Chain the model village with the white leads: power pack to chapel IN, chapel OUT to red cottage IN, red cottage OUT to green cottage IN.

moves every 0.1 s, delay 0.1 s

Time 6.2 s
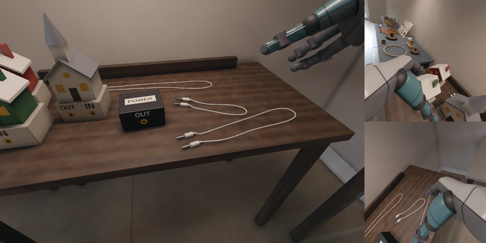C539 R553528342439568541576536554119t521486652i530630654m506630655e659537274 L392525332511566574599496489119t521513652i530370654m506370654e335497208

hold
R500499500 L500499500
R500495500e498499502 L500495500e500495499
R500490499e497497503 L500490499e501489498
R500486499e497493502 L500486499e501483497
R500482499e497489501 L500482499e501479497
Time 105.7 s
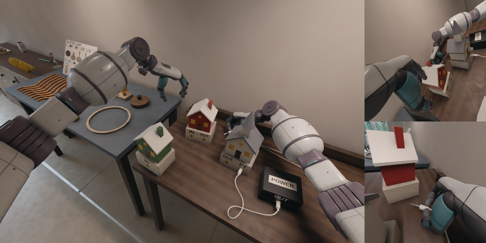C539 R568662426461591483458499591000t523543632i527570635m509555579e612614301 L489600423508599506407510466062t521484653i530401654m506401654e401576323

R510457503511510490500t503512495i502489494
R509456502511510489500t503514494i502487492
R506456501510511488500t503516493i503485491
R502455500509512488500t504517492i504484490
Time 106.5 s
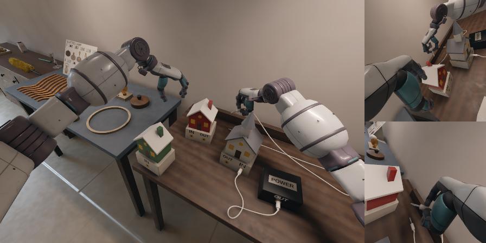C539 R573625428493598517486482597000t523543632i527570635m509556578e626608293 L489601423508599506407510466062t521484653i530401654m506401654e401576323

R481483484503516491500
R476501479501517494500
R473517475500517497500
R472527473500517499500
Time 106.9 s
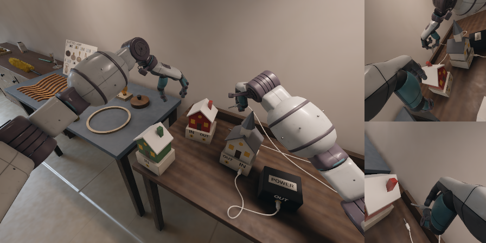C539 R567617421510597522507478597000t523543632i527570635m509556578e621611296 L489601423508599506407510466062t521484653i530401654m506401654e401576323

R472531473499516500500
R472533473499516501500
R472533474499515501500e473524494
R471534473499515501500e472523494
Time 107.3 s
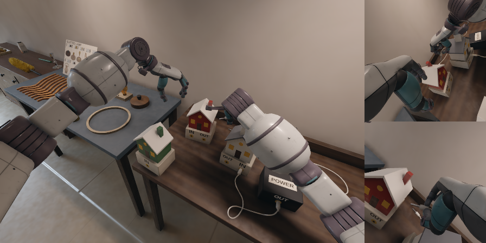C539 R556628410514597520530477592000t523543632i527570635m509556578e611622293 L489600423508599506407510466062t521484653i530401654m506401654e401576323

R471534473499516501500e469523493
R472533473499516501500
R472534474499515502500
R471534476500515504500
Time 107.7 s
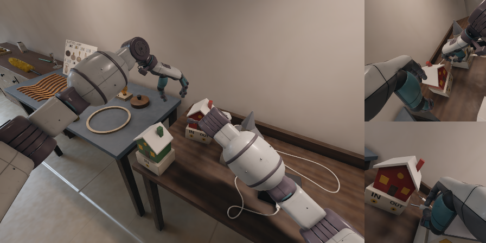C539 R544641398515597517551477583000t523543632i527570635m509556578e599632289 L489600423508599506407510466062t521484653i530401654m506401654e401576323

R471532480501515507500
R475527486503514511500
R479522490505512513500t504515493i503485491e478517482
R483516489506511513500t504514494i503486492
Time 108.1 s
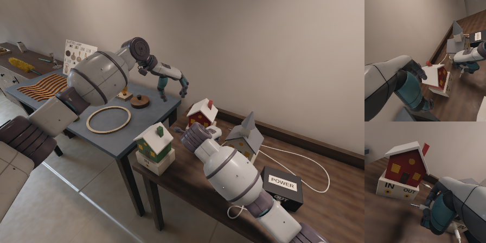C539 R532654390508598517570482569000t523543632i527570635m509556578e584641283 L489600423508599506407510466062t521484653i530401654m506401654e401576323

R487510485506512512500t504511495i502489493
R489504479505514512500t503507497i499492495m500500499
R491500474504515510500t503508497i499491495
R493497471503515508500t504510496i502490494m500499500e483512479
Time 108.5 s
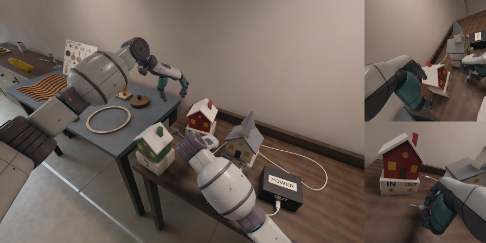C539 R525658384493596526584492553000t524543632i528570635m509556578e576648273 L489600423508599506407510466062t521484653i530401654m506401654e401576323

R495496471503514506500t504512495i503488493m500500501e485509482
R498495475502512504500t504514493i503486491e487507485
R498496482501509503500t504516492i502484490e489505489
R499499491500505501500t503518491i501482488
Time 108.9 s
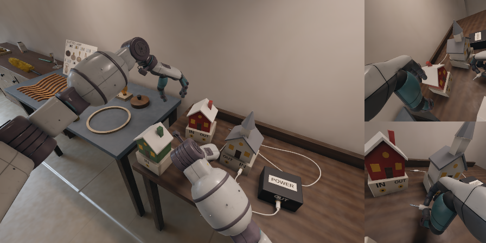C539 R523657374489594532593498537000t525543633i529570635m509556578e570653265 L489600423509599506407510466062t521484653i530401654m506401654e401576323

Ri501483489
Rt503513494i502487492m500500499
Rt503509496i501490494m500500498
Rt503507497i501492495m500500499
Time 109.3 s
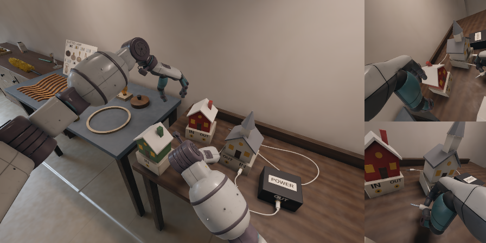C539 R523656370490594533595499531000t524543632i528570635m509556578e569653264 L489601423508599506407510466062t521484653i530401654m506401654e401576323

B501502498
Rm500500501 B501506495
B502509491
B503512488
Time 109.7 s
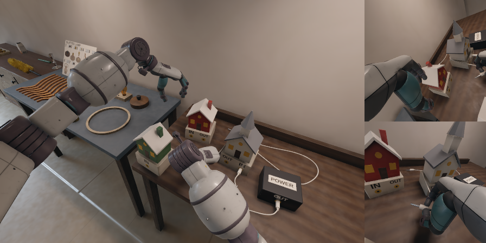C539 R523656370490594533595500531000t525543632i527570635m509556577e568653264 L489601423508599506407510466062t521484653i530401654m506401654e400576323

B505515485
B506518482
B506521479
B507524476
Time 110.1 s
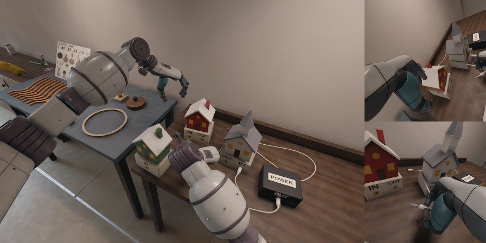C539 R523656370490594533595500531000t525543632i527570635m509556578e568653264 L489601423508599506407510466062t521484653i530401654m506401654e401576323

B508527474
R499499500 B508529472
B509531469
B510532467
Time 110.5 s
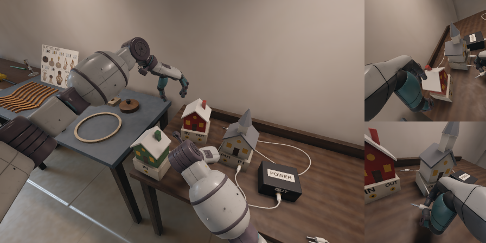C539 R523656370490594533595500531000t525543632i527570635m509556578e568653264 L489601423508599506407510466062t521484653i530401654m506401654e401576323

B510534466
B511536465
B511537463
B512538462
